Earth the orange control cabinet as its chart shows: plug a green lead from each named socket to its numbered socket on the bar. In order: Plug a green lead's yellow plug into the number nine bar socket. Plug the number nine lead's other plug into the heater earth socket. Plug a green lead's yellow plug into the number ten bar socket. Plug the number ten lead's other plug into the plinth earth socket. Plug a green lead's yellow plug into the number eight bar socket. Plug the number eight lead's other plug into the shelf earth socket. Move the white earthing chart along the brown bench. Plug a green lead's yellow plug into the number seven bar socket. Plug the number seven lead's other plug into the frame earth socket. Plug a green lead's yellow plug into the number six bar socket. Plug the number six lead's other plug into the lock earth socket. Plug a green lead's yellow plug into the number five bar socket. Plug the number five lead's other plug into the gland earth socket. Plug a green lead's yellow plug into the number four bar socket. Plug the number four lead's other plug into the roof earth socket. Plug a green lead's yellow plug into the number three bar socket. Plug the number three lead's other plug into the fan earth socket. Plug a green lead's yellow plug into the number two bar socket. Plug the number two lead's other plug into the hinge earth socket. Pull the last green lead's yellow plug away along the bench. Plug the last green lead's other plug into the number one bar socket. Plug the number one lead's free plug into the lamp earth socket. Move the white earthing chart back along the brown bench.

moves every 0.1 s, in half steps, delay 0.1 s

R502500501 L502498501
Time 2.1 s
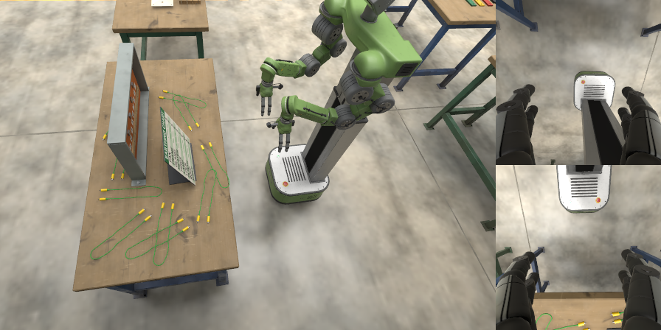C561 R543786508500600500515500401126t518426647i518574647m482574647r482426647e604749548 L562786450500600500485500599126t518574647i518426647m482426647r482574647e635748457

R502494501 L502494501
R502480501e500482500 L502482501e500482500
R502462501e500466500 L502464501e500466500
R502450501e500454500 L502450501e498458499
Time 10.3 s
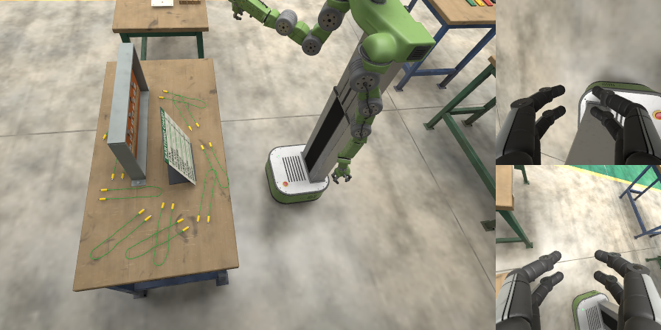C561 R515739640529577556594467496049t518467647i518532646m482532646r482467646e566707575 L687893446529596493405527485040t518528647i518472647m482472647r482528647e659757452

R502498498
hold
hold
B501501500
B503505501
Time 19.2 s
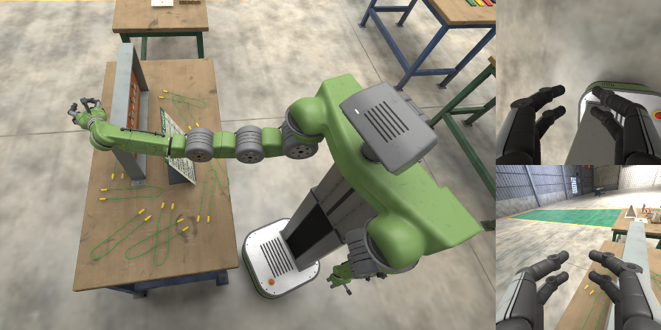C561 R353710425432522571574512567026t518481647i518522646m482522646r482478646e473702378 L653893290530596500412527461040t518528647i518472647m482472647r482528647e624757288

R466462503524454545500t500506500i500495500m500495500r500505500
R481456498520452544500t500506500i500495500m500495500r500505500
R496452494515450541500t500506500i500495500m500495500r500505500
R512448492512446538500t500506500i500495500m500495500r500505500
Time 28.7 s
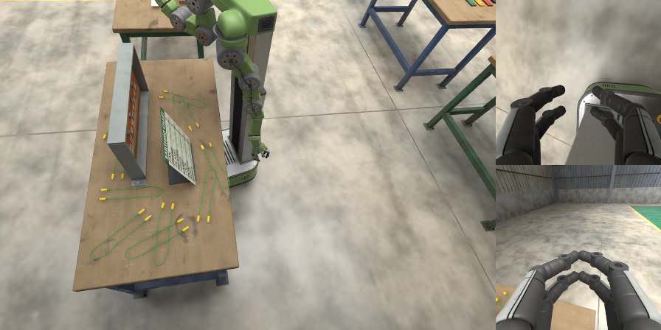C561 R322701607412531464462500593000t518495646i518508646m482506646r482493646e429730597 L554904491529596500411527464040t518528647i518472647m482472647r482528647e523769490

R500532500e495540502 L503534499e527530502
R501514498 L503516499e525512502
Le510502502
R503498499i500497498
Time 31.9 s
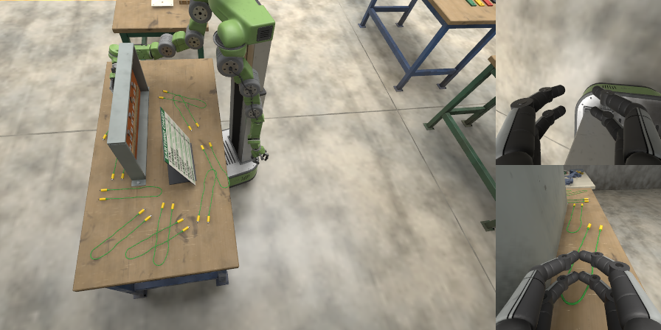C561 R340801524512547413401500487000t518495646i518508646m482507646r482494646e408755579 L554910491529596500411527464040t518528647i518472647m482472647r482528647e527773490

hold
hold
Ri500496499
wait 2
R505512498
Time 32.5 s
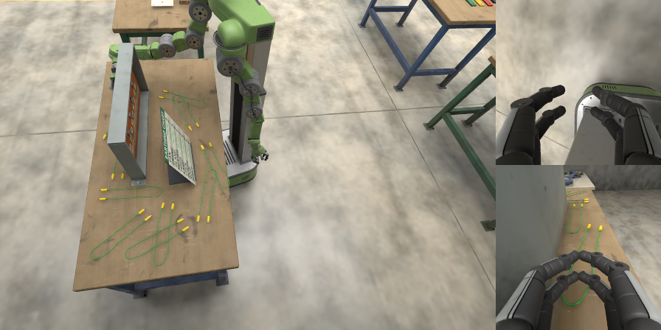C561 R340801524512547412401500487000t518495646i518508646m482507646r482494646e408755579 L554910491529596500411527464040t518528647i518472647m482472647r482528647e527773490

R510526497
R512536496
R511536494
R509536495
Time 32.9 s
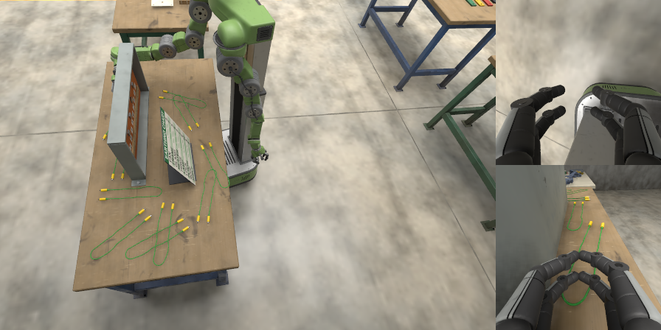C561 R342807524512547412401500487000t518495646i518508646m482507646r482494646e408757579 L554910491529596500411527464040t518528647i518472647m482472647r482528647e527773490

R505534498
R504526500
R503520499
R502514501
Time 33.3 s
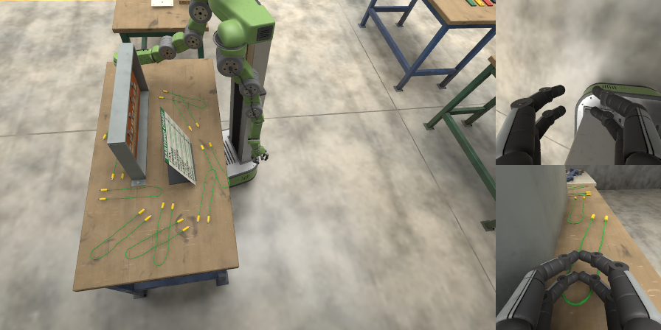C561 R343814523512547412401500487000t518495646i518508646m482507646r482494646e407758579 L554910491529596500411527464040t518528647i518472647m482472647r482528647e527773490

R502510501
hold
hold
hold
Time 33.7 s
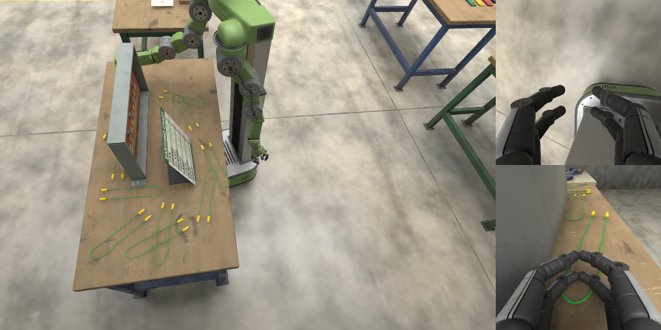C561 R343816523512547412401500487000t518495646i518508646m482506646r482494646e407758579 L554910491529596500411527464040t518528647i518472647m482472647r482528647e527773490

R502502501
R502504501
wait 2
R490504520504502500500
R478504543509504499500
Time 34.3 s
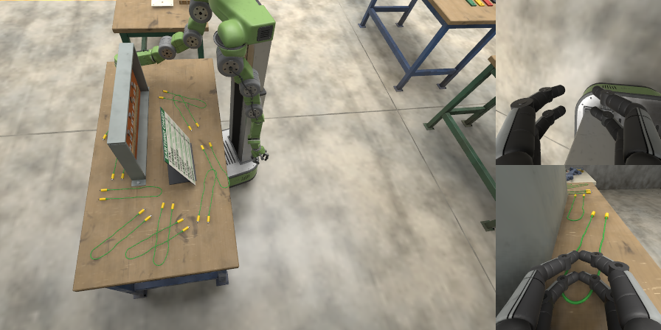C561 R343816523511547412401500487000t518495646i518508646m482506646r482494646e406758579 L554910491529596500411527464040t518528647i518472647m482472647r482528647e527773490

R472502569511506500500
R474502586513508501500t500510496i500489495m500490495r500511495
R479502600513508501500t500522489i500473484m500474484r500526484
R488502601511506500500t500531480i500461470m500461470r500538470
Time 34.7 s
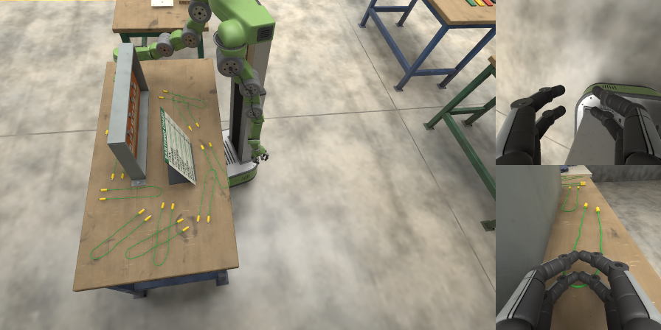C561 R337816538507554416400500492000t518496646i518508646m482506645r482494646e404755585 L554910491529596500411527464040t518528647i518472647m482472647r482528647e527773490

R498502603511506500500t500530479i500459469m500461470r500539470
R506500604511506500500
R515500601511506500500r500538471
R523500598511504500500t500529480
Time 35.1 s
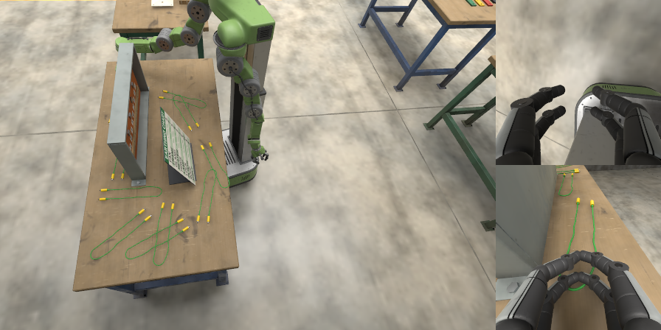C561 R336816560503559420400500497000t518499645i518508646m482505645r482495645e406754593 L554910491529596500411527464040t518528647i518472647m482472647r482528647e527773490

R536500594511504500500i500458469
R547500588512506498500e543516522
R560500580512506498500t500529480
R571500570511504500500
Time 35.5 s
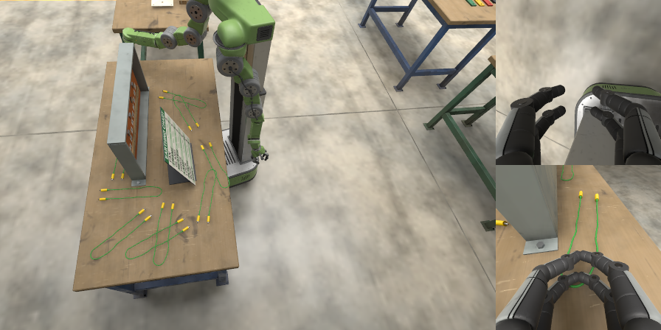C561 R344816580499565424400500501000t518499645i518508646m482505645r482495645e415757598 L554910491529596499411527464040t518528647i518472647m482472647r482528647e527773490

R577500555509504499500
R577500539507502499500
R562500523505502498500
R545500512
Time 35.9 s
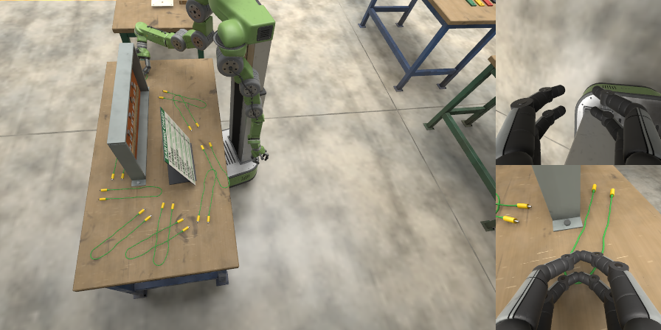C561 R359816591496570429400500505000t518499645i518508646m482505645r482495645e428759597 L554910491529596499411527464040t518528647i518472647m482472647r482528647e527773490

R524500505503500499500
R508500501
hold
hold
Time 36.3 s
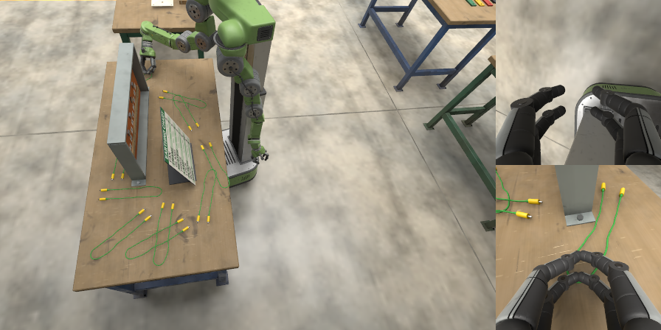C561 R364816592496571430400500505000t518499645i518508646m482505645r482495645e431759596 L554910491529596500411527464040t518528647i518472647m482472647r482528647e527773490

hold
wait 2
R499500497
hold
hold
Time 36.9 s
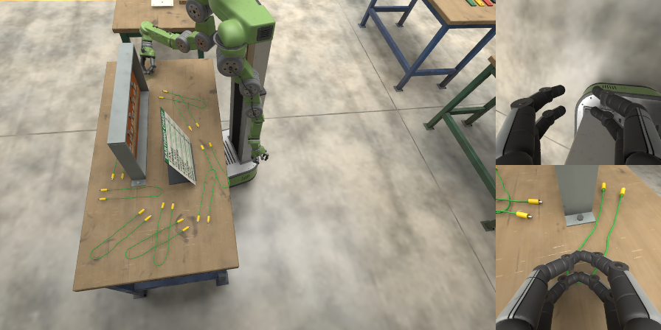C561 R364816592497571430400500505000t518499645i518508646m482505645r482495645e430759596 L554910491529596500411527464040t518528647i518472647m482472647r482528647e527773490

hold
B498501500
B491502500
R503500499 B481505500
Rr500538471 B471507500
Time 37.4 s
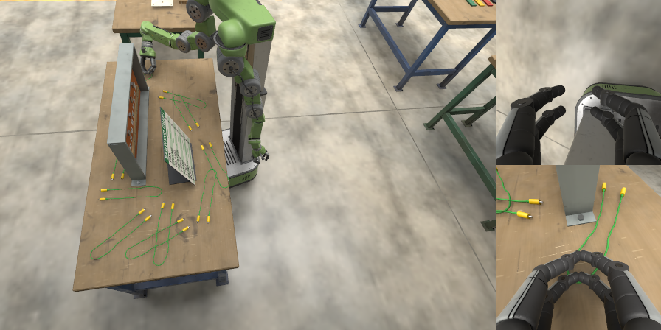C561 R366816592497571430400500505000t518499645i518508646m482505645r482496645e434759596 L557909491530595500411528464040t518528647i518472647m482472647r482528647e531773491

B461510500
B453512500
B447514500
B442515500
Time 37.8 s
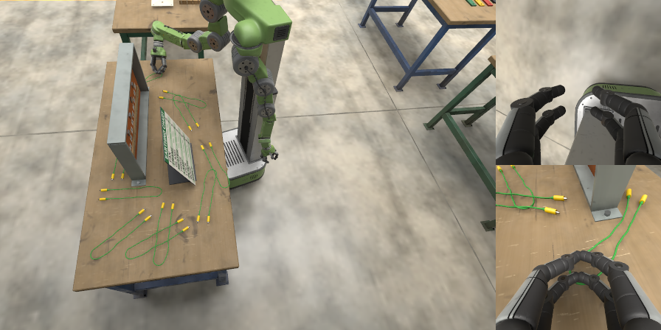C561 R387816595497571430400500505000t518499645i518508646m482505645r482496645e454759599 L577910494530596499411527464040t518528647i518472647m482472647r482528647e550773493

B438516500
B436516500
B435516500
B437516500
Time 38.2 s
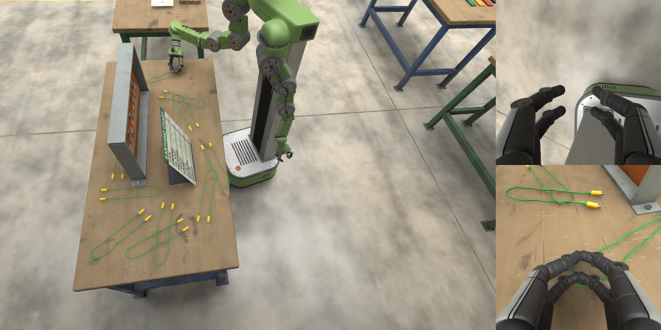C561 R414816598497571430400500505000t518499645i518508646m482505645r482496645e481759603 L605910498529596500411527464040t518528647i518472647m482472647r482528647e578773497

B440516500
B445514500
B451512500
B458511500
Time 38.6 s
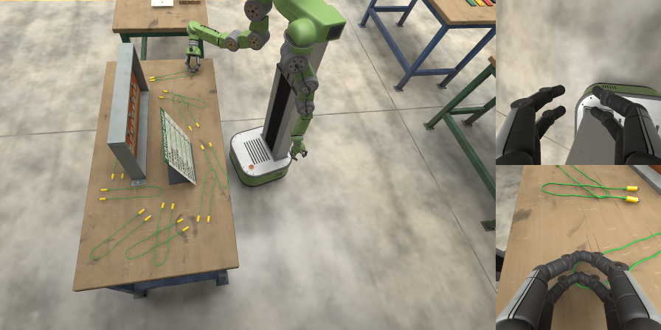C561 R440816602496571430400500505000t518499645i518508646m482505645r482496645e506759606 L630910501529596500411527464040t518528647i518472647m482472647r482528647e603773500

B466509500
B476506500
B486503500
hold
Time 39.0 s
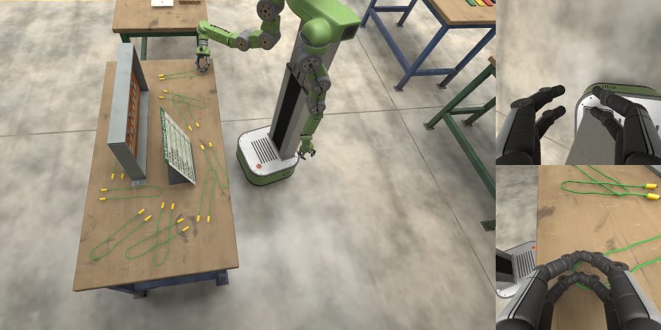C561 R451816603496571430400500505000t518499645i518508646m482505645r482496645e517759607 L641910502529596499411527464040t518528647i518472647m482472647r482528647e614773502

hold
hold
hold
hold
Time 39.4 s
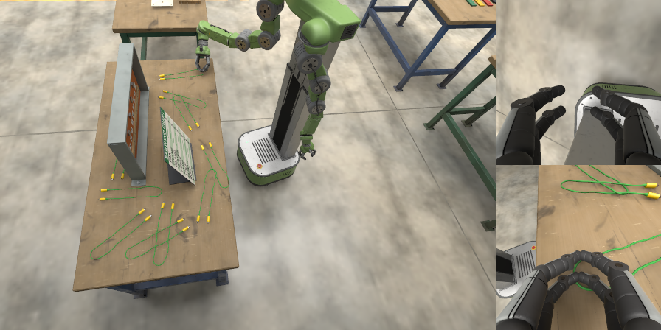C561 R450816603497571430400500505000t518499645i518508646m482505645r482495645e517759607 L641910502530596500411527464040t518528647i518472647m482472647r482528647e614773502

R502488501
R502476501t500521485i500466477m500470479r500530479
R500456500t500500497i500489493m500493495r500507495
R501440498t500480501i500512500m500515501r500484501
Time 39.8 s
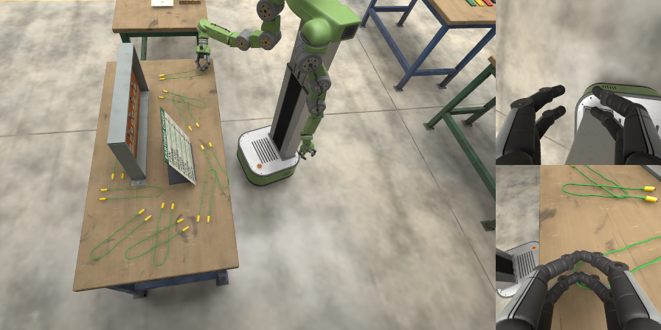C561 R450811603496571430400500505000t518497645i518507646m482505645r482495645e518757607 L641910502529596499411527464040t518528647i518472647m482472647r482528647e614773502

R499430497t500478501i500518501m500520502r500479502
R501434498r500482503
R501458498
Rr500497500
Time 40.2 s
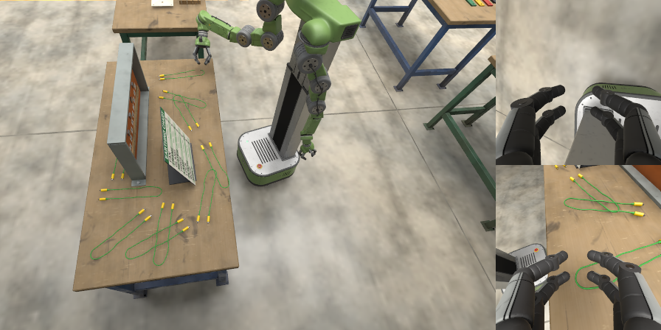C561 R450798603496571430400500505032t518476646i518524646m482524647r482476647e518751607 L641910502529596500411527464040t518528647i518472647m482472647r482528647e614773502

hold
R500500500
R496498499500502500500
R479494483504510500500
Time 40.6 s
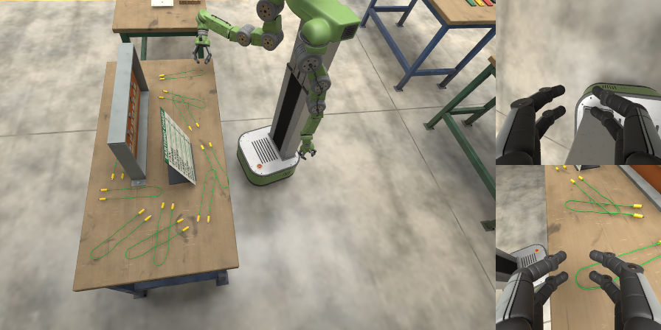C561 R449798603496571430400500507034t518475646i518525646m482525647r482475646e518750607 L641910502529596499411527464040t518528647i518472647m482472647r482528647e614773502

R456490465509522499500
R428486448512536498500
R410484434514546497500
R400482427514550497500
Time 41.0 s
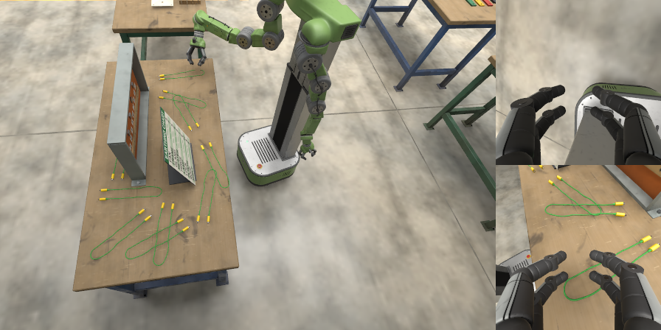C561 R436796593483577438404501528034t518475646i518525646m482525647r482475646e517753602 L641910502529596500411527464040t518528647i518472647m482472647r482528647e614773502

R401484426512554498500e485512468
R404486423507558499500e484512465
R408488418504560500500e483506463
R421488412504562501500e490506460 Le492500499
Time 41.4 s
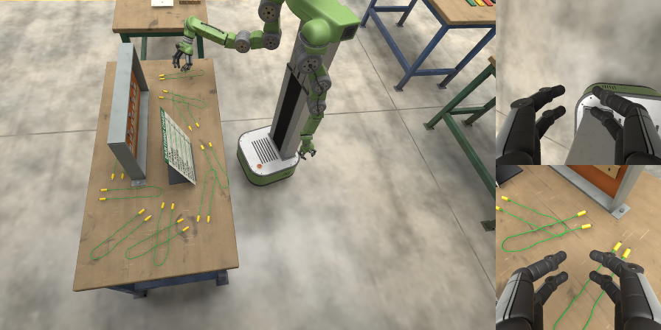C561 R414794578464581454423502564034t518475646i518525646m482525647r482475646e512754595 L641910502530596500411527464040t518528647i518472647m482472647r482528647e615773502

R440490409500562504500
R466486407498562506500
R492484408497560507500
R520476413498556510500
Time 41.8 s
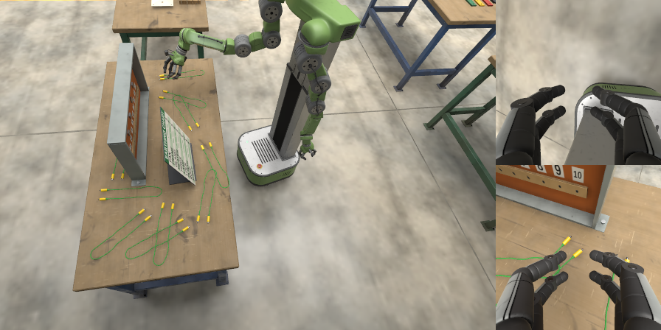C561 R405791559446580474458501591034t518475646i518525646m482525647r482475646e514755586 L641910502530596500411527464040t518528647i518472647m482472647r482528647e614773502

R538472422498550510500
R543474442499538508500
R536480463498524506500
R520490482499512502500
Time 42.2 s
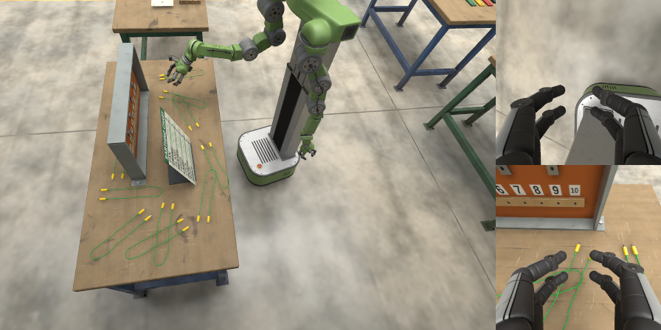C561 R413786546437577490485500599034t518475646i518525646m482525647r482475646e522756581 L641910502529596500411527464040t518528647i518472647m482472647r482528647e614773502

hold
hold
hold
hold
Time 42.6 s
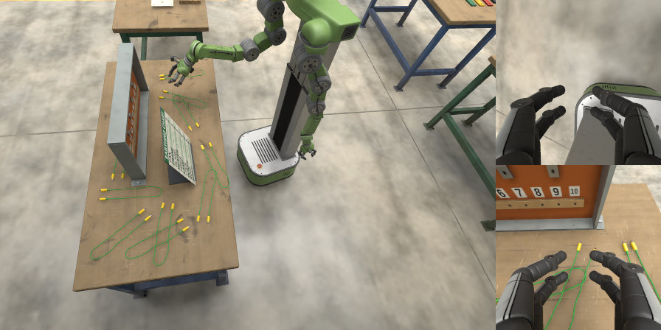C561 R414785546436577492487500599034t518475646i518525646m482525647r482475646e522755581 L641910502529596500411527464040t518528647i518472647m482472647r482528647e614773502

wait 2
Re504486501
Re506472502 Le502500501
Re506470502
R501500492497498501500e506474502
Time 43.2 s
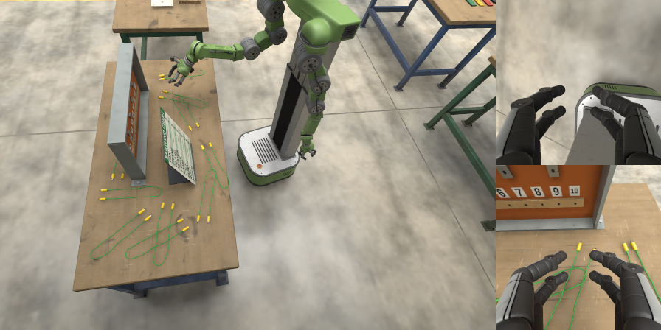C561 R414786546437577492487500599034t518475646i518525646m482525647r482475646e523751581 L641910502530596500411527464040t518528647i518472647m482472647r482528647e613773502

R498502467492488503500 Le504500501
R495506438486476507500
R490502408478464513500
R487494387471458519500
